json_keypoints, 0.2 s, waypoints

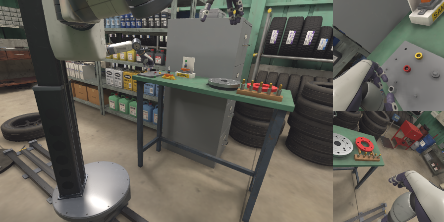R 556 -286 1214, 0 0 -100, 100 0 0, 96, tips 15 -12 123, 21 106 124, 4 106 125, -13 107 122, -28 104 102. L 412 522 910, 0 0 -100, -86 -51 0, 15, tips 17 -26 106, 17 -68 108, 6 -43 74, -10 -41 66, -22 -39 60. Base. Camera 230 -903 1129, 22 90 -38, 97 -22 5
{"right": {"points": [555.7, -285.6, 1333.9, 497.7, -285.5, 1213.9, 613.7, -285.6, 1213.9], "thumb": [14.9, -12.0, 123.1], "index": [21.1, 105.7, 124.2], "middle": [3.9, 106.3, 125.3], "ring": [-12.5, 106.7, 121.6], "little": [-28.1, 104.4, 102.2]}, "left": {"points": [411.5, 522.0, 1029.7, 396.9, 513.3, 909.7, 426.7, 530.9, 909.8], "thumb": [17.0, -25.8, 106.4], "index": [17.1, -67.7, 107.8], "middle": [6.4, -43.3, 73.9], "ring": [-9.6, -40.6, 65.8], "little": [-21.7, -38.7, 59.7]}, "base": [0.0, 0.0, 0.000]}

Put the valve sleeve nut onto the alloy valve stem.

{"right": {"points": [555.8, -285.5, 1333.9, 497.7, -285.4, 1213.9, 613.7, -285.5, 1213.9]}, "left": {"points": [411.0, 521.3, 1011.7, 396.2, 512.8, 891.7, 426.8, 529.5, 891.8], "thumb": [16.8, -25.3, 106.1], "index": [17.1, -67.4, 107.8], "middle": [6.4, -43.3, 74.0], "ring": [-9.7, -40.6, 65.9], "little": [-21.5, -38.7, 59.7]}}
